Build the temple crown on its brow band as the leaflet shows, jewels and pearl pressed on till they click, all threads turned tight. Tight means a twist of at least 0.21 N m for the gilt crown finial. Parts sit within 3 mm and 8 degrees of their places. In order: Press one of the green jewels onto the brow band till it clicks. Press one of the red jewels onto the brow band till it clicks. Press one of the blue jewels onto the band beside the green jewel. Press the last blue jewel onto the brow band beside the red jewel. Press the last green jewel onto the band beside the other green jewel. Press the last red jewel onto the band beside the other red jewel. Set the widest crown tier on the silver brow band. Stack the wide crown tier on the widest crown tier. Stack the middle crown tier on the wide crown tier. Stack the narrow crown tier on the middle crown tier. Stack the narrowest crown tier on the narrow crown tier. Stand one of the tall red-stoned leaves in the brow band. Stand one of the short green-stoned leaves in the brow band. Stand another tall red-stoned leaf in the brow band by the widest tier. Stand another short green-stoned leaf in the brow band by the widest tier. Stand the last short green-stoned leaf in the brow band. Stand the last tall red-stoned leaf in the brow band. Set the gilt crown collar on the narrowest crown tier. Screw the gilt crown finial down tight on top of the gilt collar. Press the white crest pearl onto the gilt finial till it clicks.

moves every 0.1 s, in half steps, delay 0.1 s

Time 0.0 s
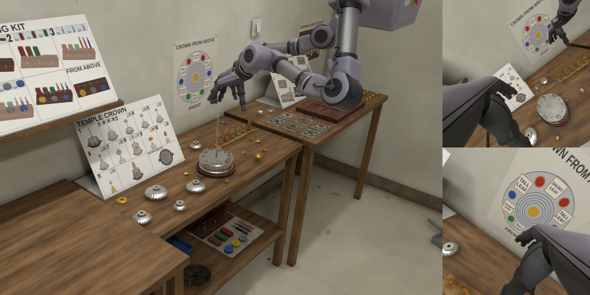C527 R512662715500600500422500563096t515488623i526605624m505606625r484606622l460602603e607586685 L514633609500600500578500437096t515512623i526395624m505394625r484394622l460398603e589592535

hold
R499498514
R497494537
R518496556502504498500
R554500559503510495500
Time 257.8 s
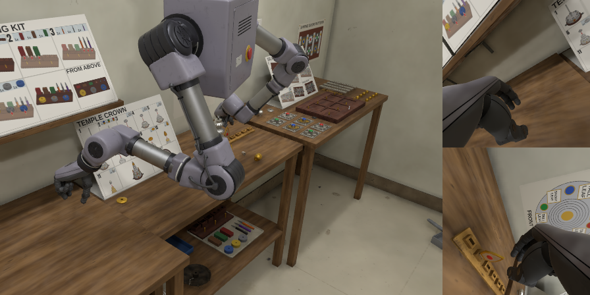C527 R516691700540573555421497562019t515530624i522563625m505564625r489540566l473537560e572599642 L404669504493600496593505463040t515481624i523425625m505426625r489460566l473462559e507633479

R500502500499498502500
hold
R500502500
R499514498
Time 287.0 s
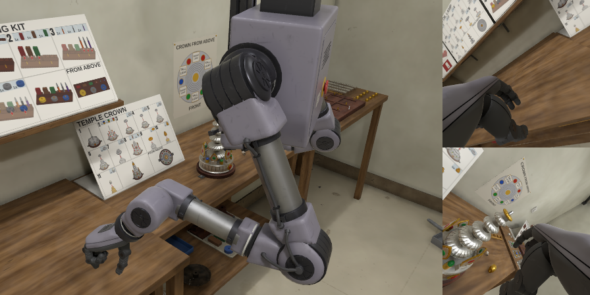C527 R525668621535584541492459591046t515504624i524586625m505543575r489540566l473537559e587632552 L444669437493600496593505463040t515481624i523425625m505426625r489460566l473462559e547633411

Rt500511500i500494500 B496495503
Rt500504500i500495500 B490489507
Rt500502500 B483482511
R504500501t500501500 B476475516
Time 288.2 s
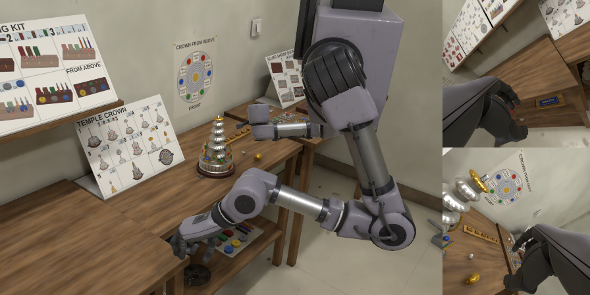C527 R544668642528584546478459588029t515516624i523576626m505543574r489540566l473537559e616633584 L492669448493600495597505478040t515481624i523425625m505426625r489460566l473462559e598633439

B454448533
B456450532
B458453530
B462457527
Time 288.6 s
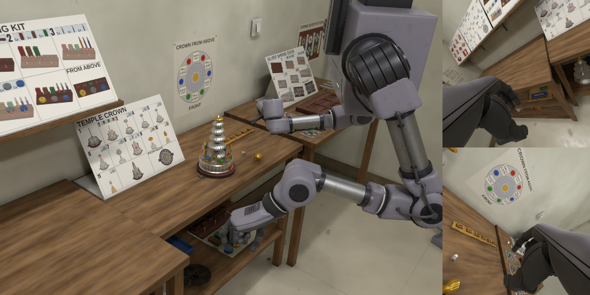C527 R554668659523584549469459586029t515516624i523576626m505543575r489540566l473537559e631632606 L524669460494600494599505488040t515481624i523425625m505426625r489460566l473462559e627633460

B467463523
B472469520
B477474517
B483481512
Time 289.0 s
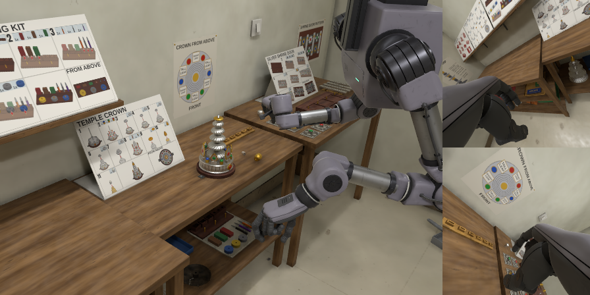C527 R560668670520584551463459583029t515516624i523576626m505543575r489540566l473537559e640632623 L543669470494600494600505495040t515481624i523425625m505426625r489460566l473462559e648633477

B489488507
hold
hold
hold
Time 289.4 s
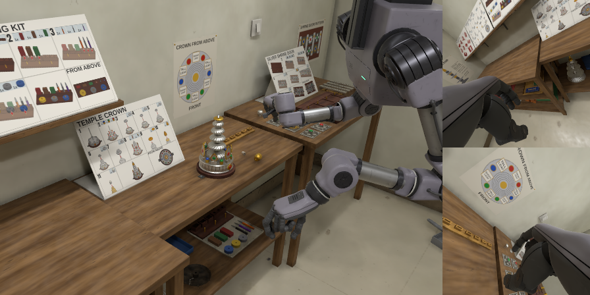C527 R562668673519584551462459583029t515516624i523576626m505543575r489540566l473537559e644632629 L548669472494600494600505497040t515481624i523425625m505426625r489460566l473462559e654633484

hold
hold
hold
R498500500500498498500
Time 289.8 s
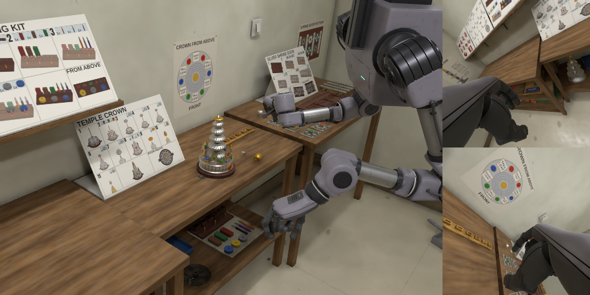C527 R561668672519584551462459583029t515516624i523576626m505543575r489540566l473537559e644632629 L548669472495600494600505497040t515481624i523425625m505426625r489460566l473462559e654633483

R494504496501488488500
R489512489502478478500
R482540480500474474500
R474570476500474472500
